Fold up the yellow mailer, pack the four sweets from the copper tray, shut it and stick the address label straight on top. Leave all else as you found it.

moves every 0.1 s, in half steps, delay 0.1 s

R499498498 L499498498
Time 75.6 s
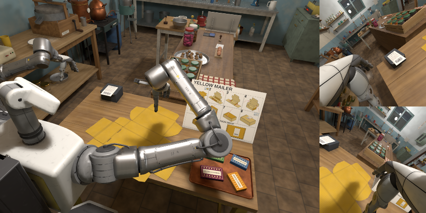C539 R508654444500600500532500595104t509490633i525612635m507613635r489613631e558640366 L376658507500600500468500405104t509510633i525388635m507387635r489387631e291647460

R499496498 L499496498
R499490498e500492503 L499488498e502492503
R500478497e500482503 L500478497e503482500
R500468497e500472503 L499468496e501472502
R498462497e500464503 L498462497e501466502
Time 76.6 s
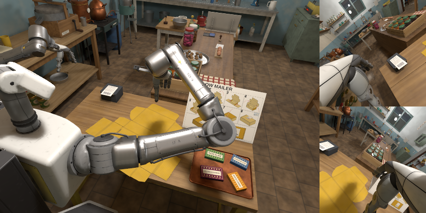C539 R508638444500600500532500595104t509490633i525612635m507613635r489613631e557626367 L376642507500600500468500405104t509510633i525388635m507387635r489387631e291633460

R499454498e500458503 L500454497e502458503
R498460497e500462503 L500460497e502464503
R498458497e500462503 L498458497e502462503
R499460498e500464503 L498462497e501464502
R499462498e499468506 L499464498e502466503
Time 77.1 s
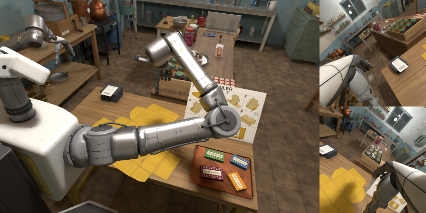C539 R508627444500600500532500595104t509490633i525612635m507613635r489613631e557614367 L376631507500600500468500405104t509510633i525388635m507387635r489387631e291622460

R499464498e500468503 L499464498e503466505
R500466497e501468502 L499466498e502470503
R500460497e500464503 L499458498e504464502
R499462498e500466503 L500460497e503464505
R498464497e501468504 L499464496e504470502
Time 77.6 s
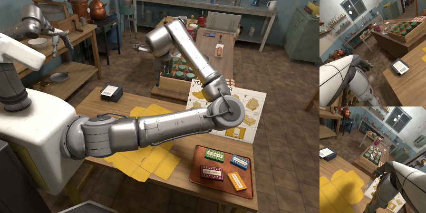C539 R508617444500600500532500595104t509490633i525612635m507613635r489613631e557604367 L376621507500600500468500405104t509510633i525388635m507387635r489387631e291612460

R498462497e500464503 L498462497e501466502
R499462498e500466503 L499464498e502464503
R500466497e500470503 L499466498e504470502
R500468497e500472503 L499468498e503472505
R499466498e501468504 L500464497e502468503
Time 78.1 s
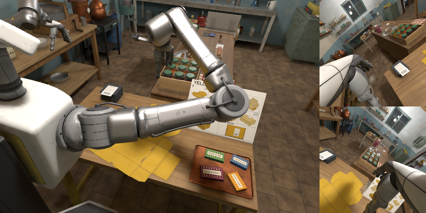C539 R508608444500600500532500595104t509490633i525612635m507613635r489613631e557595366 L376612507500600500468500405104t509510633i525388635m507387635r489387631e291602460

R499458498e501462504 L500458497e502462503
R498454497e500458503 L498456497e502458503
R498458497e500462503 L498460497e501462502
R499468498e500470503 L498466497e502468503
R500478497e502476499 L499476498e501476502
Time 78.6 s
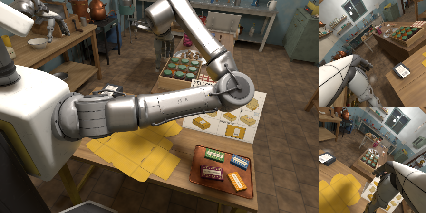C539 R508597444500600500532500595104t509490633i525612635m507613635r489613631e557584367 L376601507500600500468500405104t509510633i525388635m507387635r489387631e291591460

R500488497e502488499 L500488497e501488504
hold
hold
L499496498
hold
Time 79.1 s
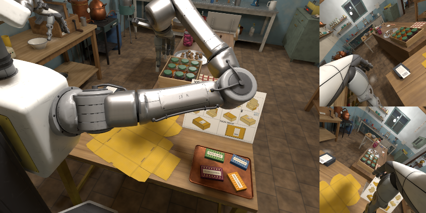C539 R508595444500600500532500595104t509490633i525612635m507613635r489613631e558580366 L376599507500600500468500405104t509510633i525388635m507387635r489387631e291588460

hold
R498498497
R492500499501500504500
R480504499499498513500e501506502
R467508499499496523500e500508500
R454510501499496533500e501518502
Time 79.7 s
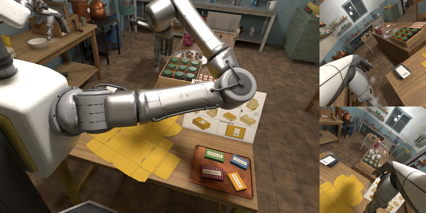C539 R506596445495600500532502595104t509490633i525612635m507613635r489613631e558581366 L376599507500600500468500405104t509510633i525388635m507387635r489387631e291588460

R441508500497498544500e503524500
R430504498495500555500e503528498
R423494498493502566500e500532500
R420478497490506576500e503538498
R424462500485510586500e501540494
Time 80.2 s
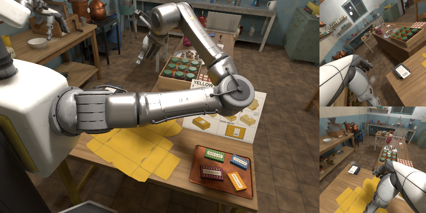C539 R485596445446584495525522594104t509490633i525612635m507613635r489613631e558587366 L376599507500600500468500405104t509510633i525388635m507387635r489387631e291588460

R433442506480516597500e502544486
R453424516473522607500e501552487
R483408531464530616500e500552486
R519400548457534620500e499554481
R558404565452538627500e496558481
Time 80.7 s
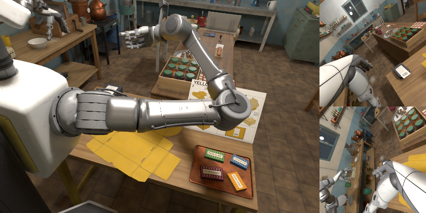C539 R471573451400502501502560580104t509490633i525612635m507613635r489613631e558598362 L376599507500600500468500405104t509510633i525388635m507387635r489387631e291588460

R596422577445540631500e495558479
R622452583439540633500e493558480
R631488582434538629500e491554484
R621528574433536623500e491550487
R600568562431534614500e490546490
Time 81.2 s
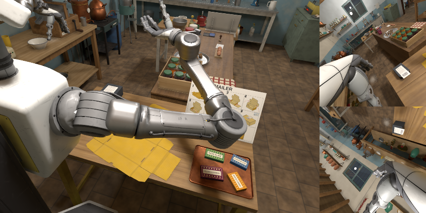C539 R503557475464425556443565550104t509490633i525612635m507613635r489613631e557611357 L376599507500600500468500405104t509510633i525388635m507387635r489387631e291588460

R569604547428530607500e490542492
R536630531426526596500e491536494
R504660512419522586500e490532500
R484672494416520579500e489532505
R472676481415520570500e489530512
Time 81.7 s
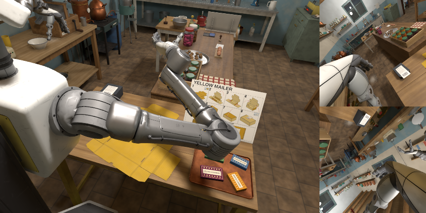C539 R518594486534483593410524537104t509490633i525612635m506613635r489613631e555621354 L376599507500600500468500405104t509510633i525388635m507387635r489387631e291588460

R466670473413520564500e487528526
R466652475415518560500e482530544
R470624489421518555500e476530563
R474594508426518552500e471526584
R470562523435514550500e466520595
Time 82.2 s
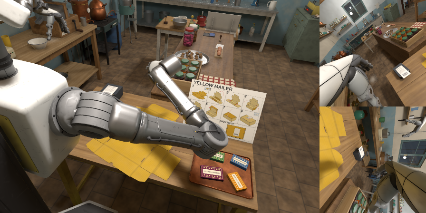C539 R510639481533570564410502544104t509490633i525612635m507613635r489613631e550631362 L376599507500600500468500405104t509510633i525388635m507387635r489387631e291588460

R462536529446510545500e462514595
R456516528454504539500e462508588
R454504522461500535500e462504578
R455496517469500529500e466502566
R459494512476498524500e469500553
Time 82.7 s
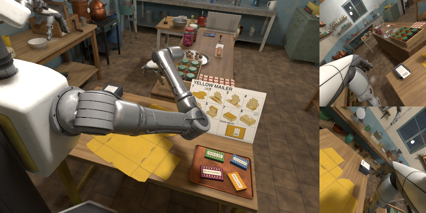C539 R497648486502598522414490551104t509490633i525612635m506613635r489613631e540635385 L376599507500600500468500405104t509510633i525388635m507387635r489387631e291588460

R467492506479496519500e475498542
R475492503485496513500e481498533
R483494500491498509500 L500498497
hold
hold
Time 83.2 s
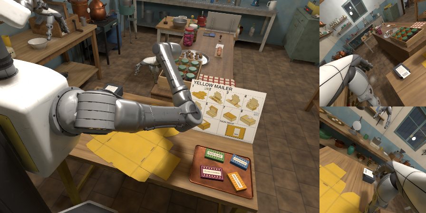C539 R489647488488599507415486551104t509490633i525612635m506613635r489613631e535635395 L376599507500600500468500405104t509510633i525388635m507387635r489387631e291588460

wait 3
R500498497
hold
hold
B499499499
B492494492
R501498494 B481485479
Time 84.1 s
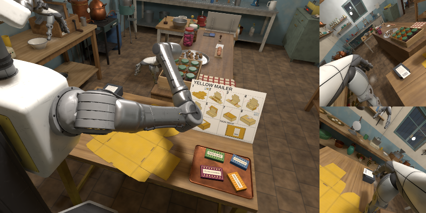C539 R490647487488599507415486551104t509490633i525612635m506613635r489613631e535635395 L376599507500600500468500405104t509510633i525388635m507387635r489387631e291588460

B470476467
B461469459
B457466455
B459468456
B465473463
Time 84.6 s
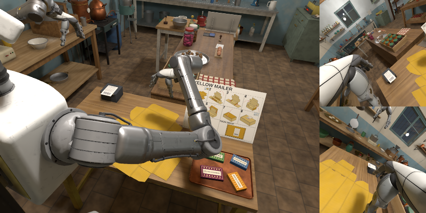C539 R514647453489599509422486561104t509490633i525612635m506613635r489613631e547635356 L404599487500600500456500410104t509510633i525388635m507387635r489387631e313588452

R491500511 B475480473
B487489485
hold
hold
hold
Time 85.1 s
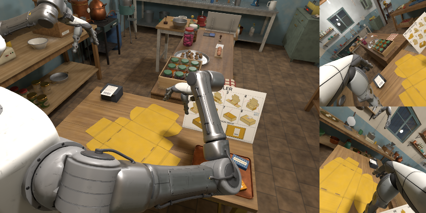C539 R527647430490599510428486567104t509490633i525612635m506613635r489613631e551635331 L421599473500600500449500414104t509510633i525388635m507387635r489387631e327588445

hold
hold
hold
hold
hold
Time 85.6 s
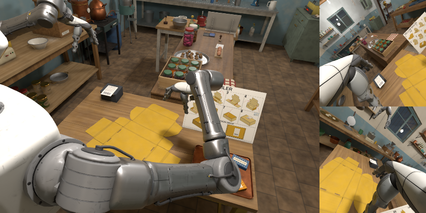C539 R527647430490599510428486568104t509490633i525612635m506613635r489613631e552635330 L420599473500600500448500414104t509510633i525388635m507387635r489387631e327588445

hold
hold
Ri499500500m500498500
Ri497500500m499479498r499489501
Ri494500500m498453484r499455493
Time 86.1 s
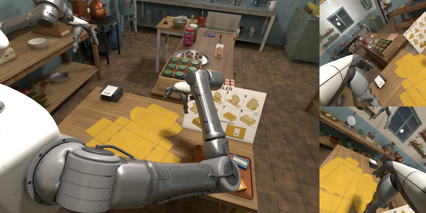C539 R527647430490599510428486567104t509490633i525612635m506612635r489613631e552635330 L420599473500600500448500414104t509510633i525388635m507387635r489387631e327588445

Ri493500500m500443458r500437468
Rm502461455r501449444
Rm502485469r502478452
hold
Rm500499493r500501492
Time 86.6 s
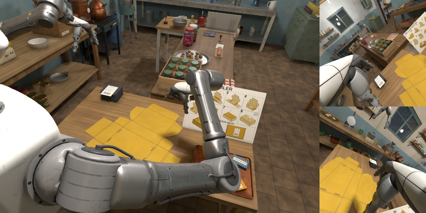C539 R527647430490599510428486568073t509490633i517611635m507548588r489543579e552635330 L420599473500600500448500414104t509510633i525388635m507387635r489387631e327588445

hold
Rr500500499 Li499500500m500502500
Rm500500499 Li497500500m499521498r499511501
Li494500500m498547484r499545493
Li493500500m500557458r500563468
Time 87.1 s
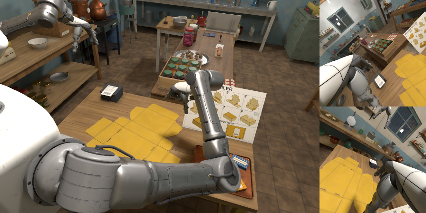C539 R527647430490599510428486567073t509490633i517611635m507547581r489543572e552635330 L420599473500600500448500414103t509510633i524387635m506395635r488390632e327588445

Lm501539455r501551444
Lm502515469r502522452
hold
Lm500501493r500500492
Rt500502501i499500500 Lt500498501i499501500
